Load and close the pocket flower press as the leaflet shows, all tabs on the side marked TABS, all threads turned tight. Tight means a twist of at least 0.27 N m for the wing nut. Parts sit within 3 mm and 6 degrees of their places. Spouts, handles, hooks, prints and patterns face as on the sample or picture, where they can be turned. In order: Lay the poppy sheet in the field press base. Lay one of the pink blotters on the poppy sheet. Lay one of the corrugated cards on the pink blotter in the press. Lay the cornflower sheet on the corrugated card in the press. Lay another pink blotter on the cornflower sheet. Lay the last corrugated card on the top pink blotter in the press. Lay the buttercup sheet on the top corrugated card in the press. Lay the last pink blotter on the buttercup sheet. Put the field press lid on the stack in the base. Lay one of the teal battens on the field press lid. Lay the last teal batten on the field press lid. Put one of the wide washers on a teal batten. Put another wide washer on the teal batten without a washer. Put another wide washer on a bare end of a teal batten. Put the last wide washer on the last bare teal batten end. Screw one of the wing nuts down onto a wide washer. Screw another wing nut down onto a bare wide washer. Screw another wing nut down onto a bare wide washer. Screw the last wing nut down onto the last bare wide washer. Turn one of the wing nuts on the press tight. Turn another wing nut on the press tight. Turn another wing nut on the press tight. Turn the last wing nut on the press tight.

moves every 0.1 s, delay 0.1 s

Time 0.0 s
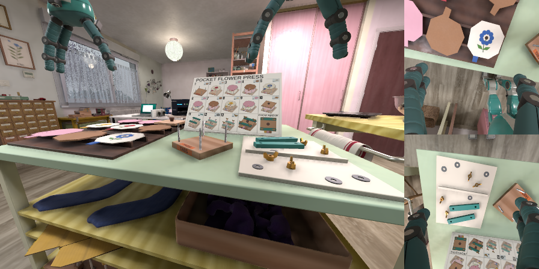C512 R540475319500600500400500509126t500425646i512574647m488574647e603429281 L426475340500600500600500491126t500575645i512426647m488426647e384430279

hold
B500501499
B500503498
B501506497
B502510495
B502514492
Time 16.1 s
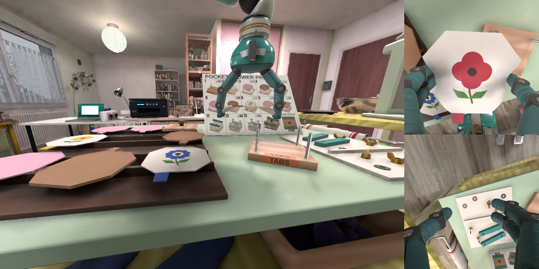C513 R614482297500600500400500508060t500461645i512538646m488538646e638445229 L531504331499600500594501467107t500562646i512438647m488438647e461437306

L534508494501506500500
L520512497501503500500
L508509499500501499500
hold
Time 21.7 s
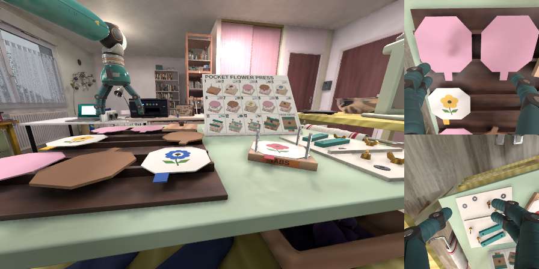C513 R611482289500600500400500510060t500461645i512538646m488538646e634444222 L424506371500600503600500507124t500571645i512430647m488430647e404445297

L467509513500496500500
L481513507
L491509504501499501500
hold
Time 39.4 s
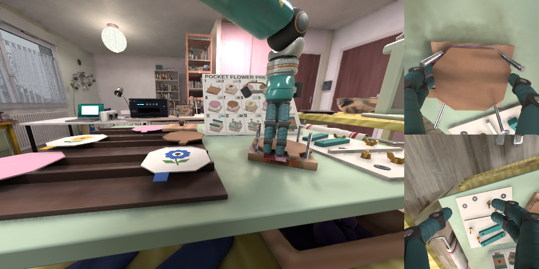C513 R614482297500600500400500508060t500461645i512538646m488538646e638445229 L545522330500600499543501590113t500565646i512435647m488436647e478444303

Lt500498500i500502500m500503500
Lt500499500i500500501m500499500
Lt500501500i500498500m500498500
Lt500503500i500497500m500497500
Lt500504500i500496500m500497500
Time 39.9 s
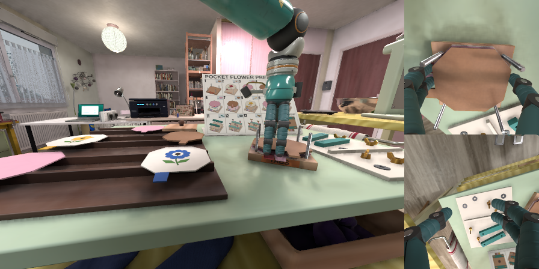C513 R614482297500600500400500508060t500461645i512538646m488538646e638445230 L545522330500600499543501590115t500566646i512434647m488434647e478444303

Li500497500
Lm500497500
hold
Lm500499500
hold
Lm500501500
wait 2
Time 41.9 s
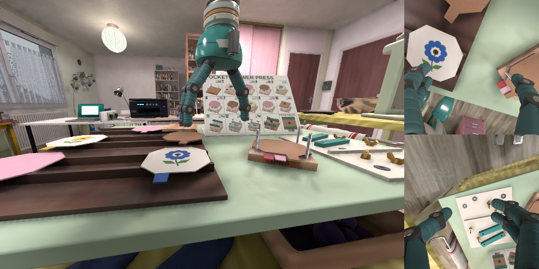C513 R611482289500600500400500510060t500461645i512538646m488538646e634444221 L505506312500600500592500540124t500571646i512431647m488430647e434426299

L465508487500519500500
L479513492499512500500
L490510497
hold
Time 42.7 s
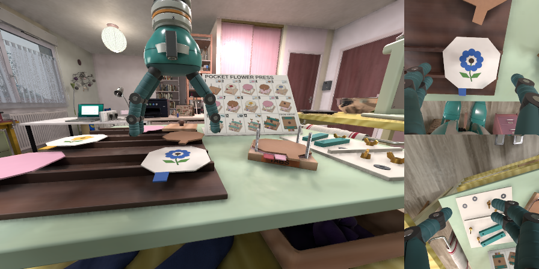C513 R614482297500600500400500508060t500461645i512538646m488538646e638445230 L490510311500600500599500512124t500571646i512431647m488430647e420428300

L500524499
L500521499500499500500
L500517499
L500513499e504503503
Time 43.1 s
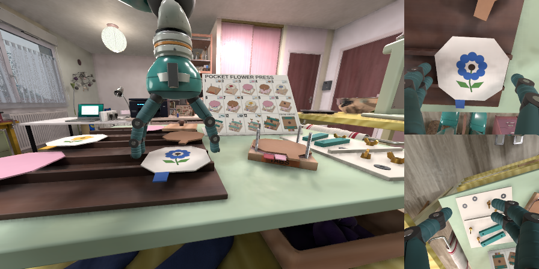C513 R614482297500600500400500508060t500461645i512538646m488538646e638445230 L490520310500600500599500514124t500571646i512431647m488430647e421432303

L500507500
L500502500
hold
hold
Lt500496500i500503500m500504500
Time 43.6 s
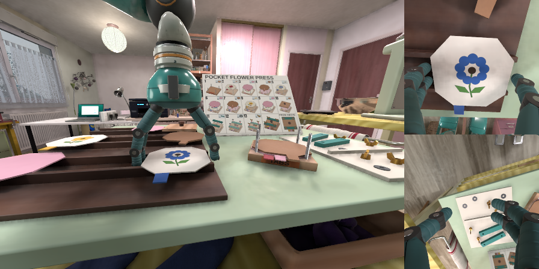C513 R611482289500600500400500510060t500461645i512538646m488538646e634444222 L488523305500600500599500512124t500571646i512431647m488430647e420433300

Lt500495500i500504500m500505500
Li500504500m500505500
Lt500497500i500504500m500504500
Lt500497500
Lt500499500i500501500
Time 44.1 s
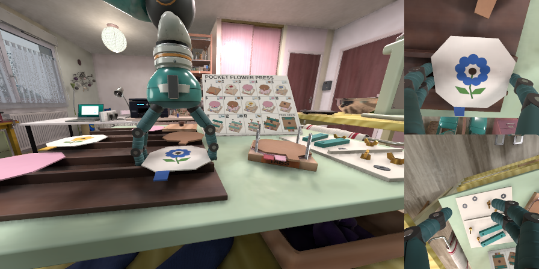C513 R611482289500600500400500510060t500461645i512538646m488538646e634444222 L488523305500600500599500512115t500567646i512435647m488435647e420433300

Lt500499500i500501500m500502500
Lt500498500i500501500m500503500
Li500502500
hold
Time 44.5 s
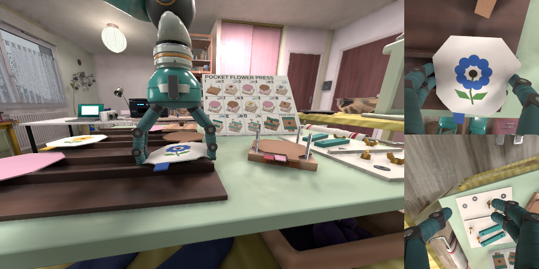C513 R611482289500600500400500510060t500461645i512538646m488538646e634444221 L488523305500600500599500512110t500564646i512437647m488439647e420433300

Lt500498500i500502500
L500498500
L500488500
L500474500
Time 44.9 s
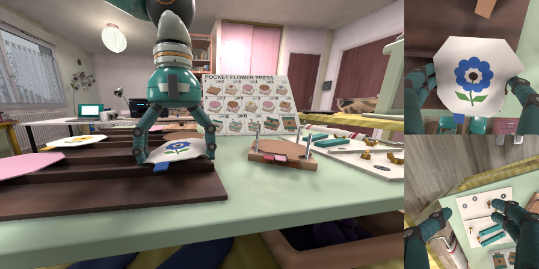C513 R611482289500600500400500510060t500461645i512538646m488538646e634444221 L488522305500600500599500512106t500562646i512439647m488439647e420433299

L503462501m500499500
L508458503500502500500i500499500
L524470507500507501500e520488499
L540487512500512501500e539496508
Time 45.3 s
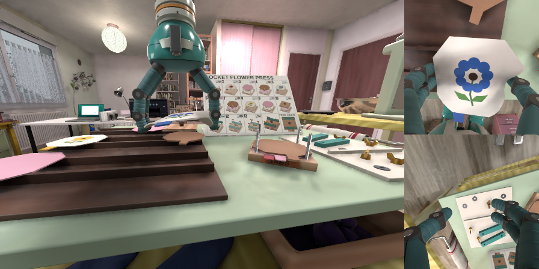C513 R611482289500600500400500510060t500461645i512538646m488538646e634444222 L491506306500600500600500509107t500562646i512439647m488439647e418428296

L548497515500514500500e546505512
L549499516500514500500e546508510
L548501515500514500500t500501500e547511508
L548500515500514499500
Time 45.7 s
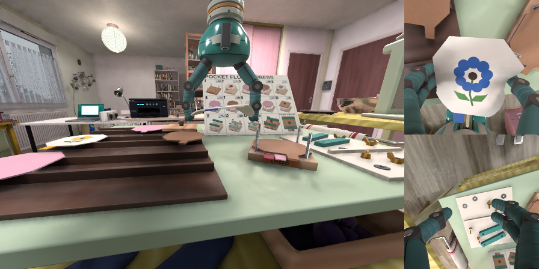C513 R614482297500600500400500508060t500461645i512538646m488538646e638445230 L514504318499600500600501490107t500562646i512438647m488438647e439428304

L549500515500514499500
L549501515501513500500
L548501515501513500500
L544503514501513499500
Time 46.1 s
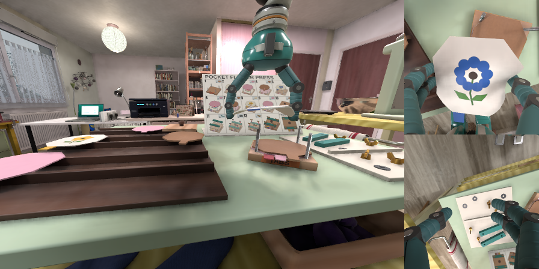C513 R611482289500600500400500510060t500461645i512538646m488538646e634444222 L533504318499600500595501467108t500563646i512438647m488438647e459435301

L532508511501509499500
L518512507501505499500
L508508503
L502502501
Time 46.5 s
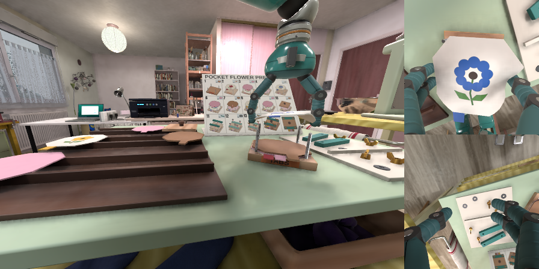C513 R611482289500600500400500510060t500461645i512538646m488538646e634444222 L546508322500600500590500456108t500563646i512438647m488438647e474443298

L500500501500500500500
hold
hold
L498506500
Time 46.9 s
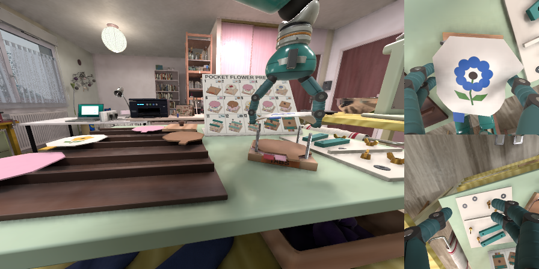C513 R611482289500600500400500510060t500461645i512538646m488538646e634444222 L546508322500600500590500456108t500563646i512438647m488438647e475444298

L497511501
L498512501
L499512500
L500513500
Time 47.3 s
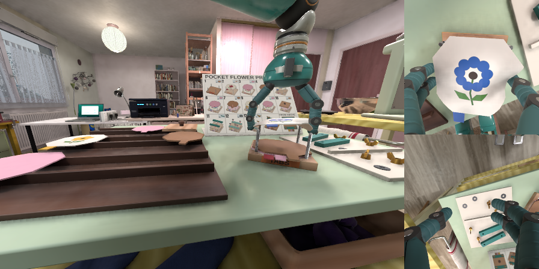C513 R611482289500600500400500510060t500461645i512538646m488538646e634444222 L545513323500600500590500456108t500563646i512438647m488438647e474445299

L500514500
L500516500
L500516500
L500510500
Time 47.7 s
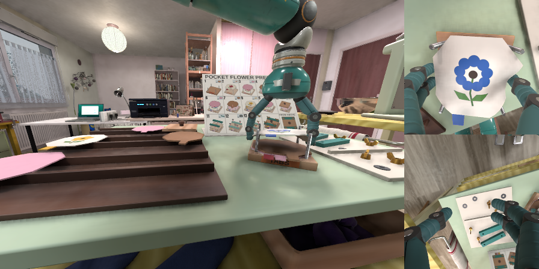C513 R611482289500600500400500510060t500461645i512538646m488538646e634444222 L545519323500600500590500456108t500563646i512438647m488438647e474449300

hold
hold
L500500500
L500499500t500501500i500498500m500498500
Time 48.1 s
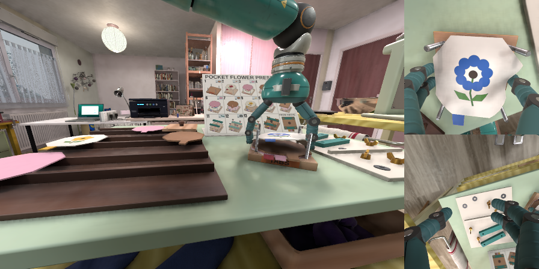C513 R611482289500600500400500510060t500461645i512538646m488538646e634444222 L545521323500600500590500456108t500564646i512438647m488438647e474450300

Lt500505500i500494500m500494500
Lt500507500i500493500m500492500
Lt500506500i500494500
hold
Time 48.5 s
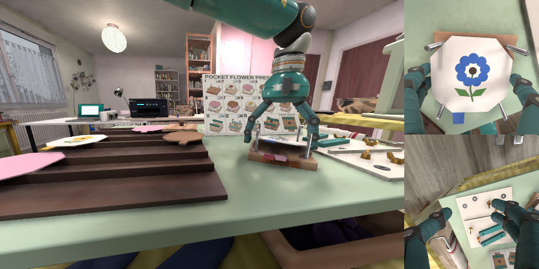C513 R611482289500600500400500510060t500461645i512538646m488538646e634444222 L545520323500600500590500456121t500569646i512432647m488432647e474450300

hold
hold
L500486500e500489497
L498472500500499500500
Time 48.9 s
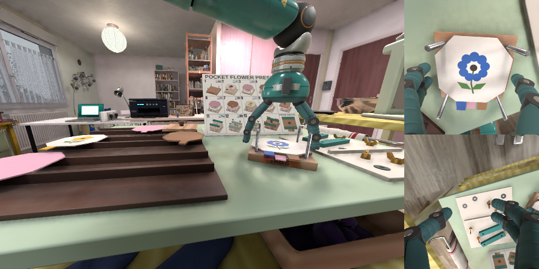C513 R611482289500600500400500510060t500461645i512538646m488538646e634444222 L545520323500600500590500456124t500571646i512430647m488430647e474450300

L489465498500498500500
L476468494500497500500
L462480492500495500500
L452493490500494500500
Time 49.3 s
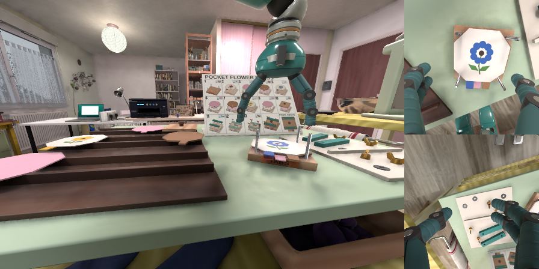C513 R611482289500600500400500510060t500461645i512538646m488538646e634444222 L538506321500600501591500459125t500571646i512430647m488430647e468440300

L448500489499493500500
L447500488499493500500e448485500
L447500488499493500500
L448500488500493500500
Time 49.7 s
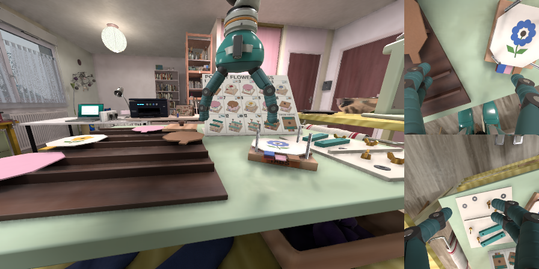C513 R611482289500600500400500510060t500461645i512538646m488538646e634444221 L515505317501600501595499469125t500571646i512430647m488430647e445433302

L448501488500493501500
L448500489499493501500
L448500489499493501500e451496484
L447500488499493501500e451497480
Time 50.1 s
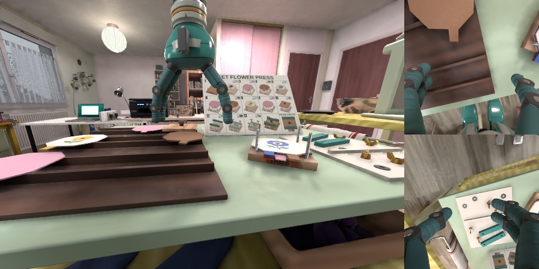C513 R611481289500600500400500510060t500461645i512538646m488538646e634444222 L491505312501600501598500480125t500571646i512430647m488430647e422430298

L448500488500493500500e451501477
L448500489500494500500e452504474
L448500489499494501500e453506471
L448500489499493501500e456509468
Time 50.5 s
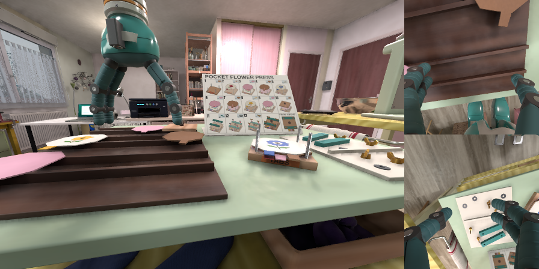C513 R614482297500600500400500508060t500461645i512538646m488538646e638445229 L470506312501600501600499492125t500571646i512430647m488430647e402430292

L448500489500493501500
L448500488500493501500
L448500488499493500500
L448500489499493500500
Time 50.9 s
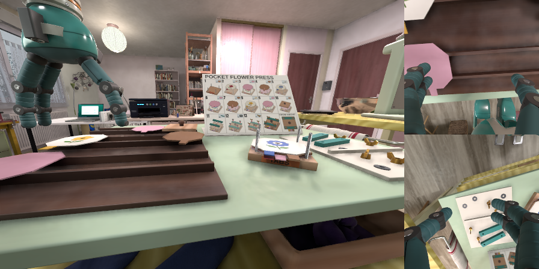C513 R614482297500600500400500508060t500461645i512538646m488538646e638445229 L447506306500600500600500503125t500571646i512430647m488430647e382436275

L448501489500493501500
L451503489500494501500
L464508492500495501500
L479513496500497501500
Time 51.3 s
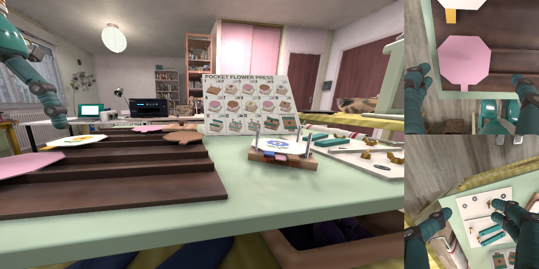C513 R614482296500600500400500508060t500461645i512538646m488538646e638445229 L425507302501600500599499513124t500571646i512430647m488430647e369446254

L491510499
hold
hold
hold
L502511501
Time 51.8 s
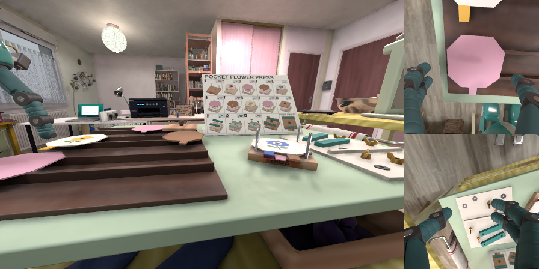C513 R614482297500600500400500508060t500461645i512538646m488538646e638445230 L421510301500600500599500514124t500571646i512430647m488430647e367448249

L504522501
L504524501500501500500
L503521500
L501517500
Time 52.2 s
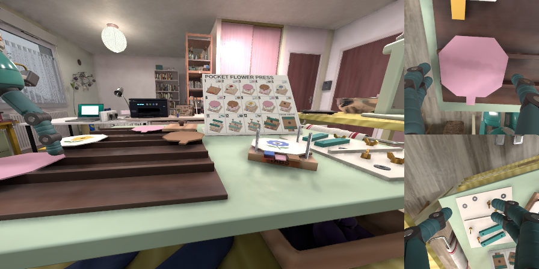C513 R614482297500600500400500508060t500461645i512538646m488538646e638445229 L423518301500600500599500514124t500571646i512430647m488430647e368448251

L500513500
L500507500
hold
hold
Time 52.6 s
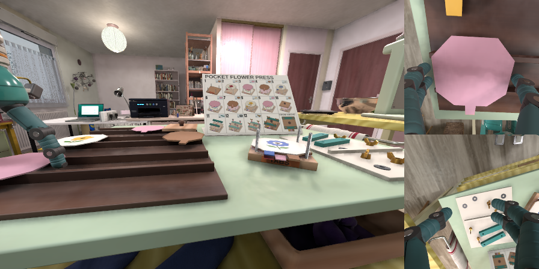C513 R614482297500600500400500508060t500461645i512538646m488538646e638445230 L423523301500600500599500513124t500571646i512430647m488430647e368448253

Lt500495500i500503500m500504500
Li500504500m500505500
Lt500495500m500505500
Lt500497500i500504500m500504500
hold
Lt500500501i500501500m500502501
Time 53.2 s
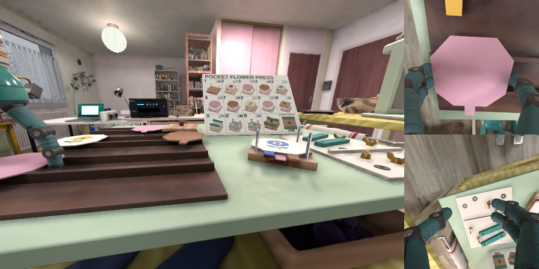C513 R614482297500600500400500508060t500461645i512538646m488538646e638445229 L423523301500600500599500513115t500566646i512434647m488435647e368448253

hold
Lt500498500i500501500m500503500
Lm500503500
hold
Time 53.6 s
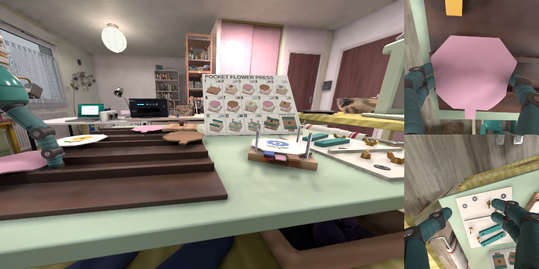C513 R614482297500600500400500508060t500461645i512538646m488538646e638445229 L423523301500600500599500514113t500566646i512436647m488437647e368448253

Lt500498500i500501500m500502500
L500498500i500501500
L500486500m500502500
L501472501t500498500i500502500m500502500
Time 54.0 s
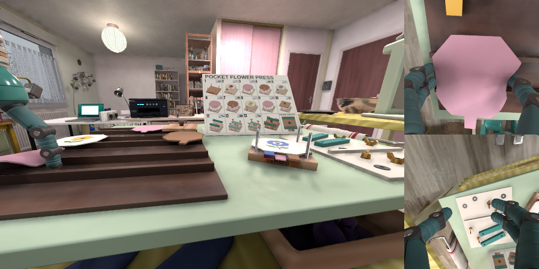C513 R614482297500600500400500508060t500461645i512538646m488538646e638445229 L423523301500600500599500514109t500564646i512437647m488439647e368448252

L506461502500501500500
L513457503499502500500
L530472506499504500500
L546490510500506500500m500501500e523478543
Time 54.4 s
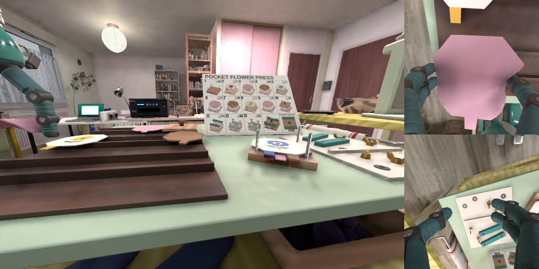C513 R611481289500600500400500510060t500461645i512538646m488538646e634444222 L423507298500600500599500510106t500562646i512439647m488440647e365446250

L553499512500507500500e531474548
L553499512500507500500e536476547
L553501511500507500500e539481545
L553501511500507499500e542484541
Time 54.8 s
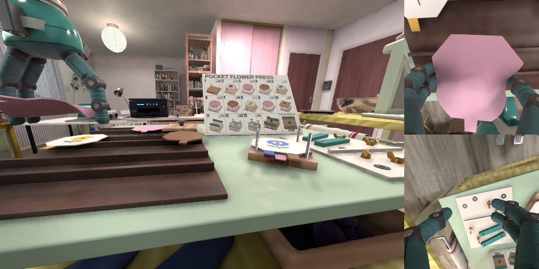C513 R614482297500600500400500508060t500461645i512538646m488538646e638445230 L447504307499600500600501502105t500562646i512439647m488441647e381436273

L553500511500507499500e544487537
L554499512501507499500e546490533
L553500511500507499500e548494530
L553500511500507499500e549495526
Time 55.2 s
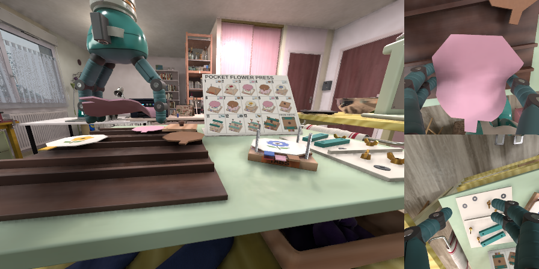C513 R611482289500600500400500510060t500461645i512538646m488538646e634445222 L469504307500600500599500490105t500562646i512439647m488441647e398430287

L553500512501507499500e550497522
L553500511501507500500e550500519
L552500511500507500500e550503516
L553500512500507499500e550504512
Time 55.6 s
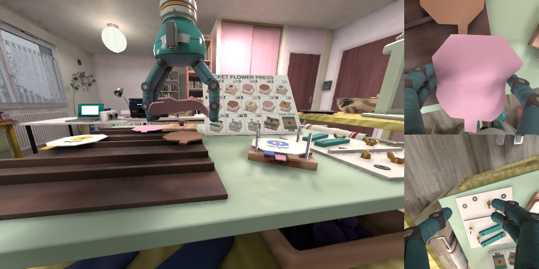C513 R614482297500600500400500508060t500461645i512538646m488538646e638445230 L495504317500600500598500481105t500562646i512439647m488441647e424429301

L553500512500507499500
L553500511501507499500
L553500511501507500500
L553500512501507500500
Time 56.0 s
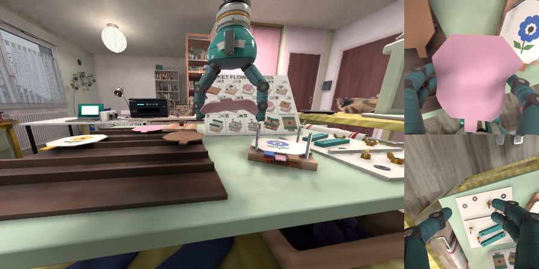C513 R611482289500600500400500510060t500461645i512538646m488538646e634444222 L516504316500600500595500468105t500562646i512439647m488441647e444432302

L553501512501506499500
L549502511501506499500
L536507508500505499500
L522512505500503499500
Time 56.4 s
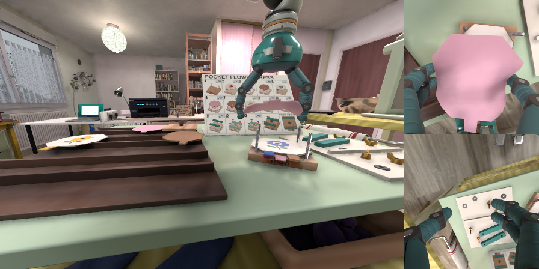C513 R611481289500600500400500510060t500461645i512538646m488538646e634444222 L540505321500600500591500459105t500562646i512439647m488441647e468439300

L509509503501501500500
L502503502
hold
L500500500
